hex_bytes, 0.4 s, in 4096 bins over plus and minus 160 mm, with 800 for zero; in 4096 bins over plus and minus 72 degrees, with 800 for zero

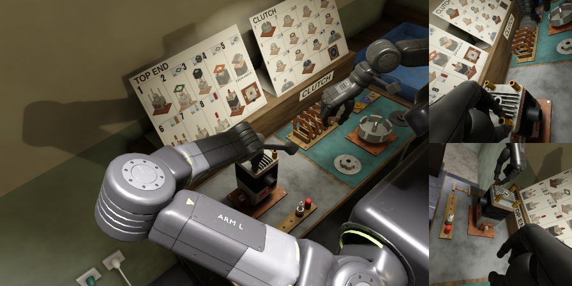R 286 696 714, 0 100 0, -99 0 -15, 13, tips 15 27 124, 15 67 125, 6 43 74, -10 40 66, -22 40 59. L 45 705 581, 0 100 -1, -19 -1 -98, 1, tips 14 -35 124, 16 -58 126, 7 -44 65, -10 -41 57, -22 -41 52. Base. Camera 1787, -7 72 69, 100 10 0

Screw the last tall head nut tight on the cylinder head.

7FE7FB801800800800DD48008008008008008008008008008008008008008008008017F77FD7FA7F9A8EFFF80E7F57F98008008008017F27EB7F67EC7EB7FC7F47F8800800800
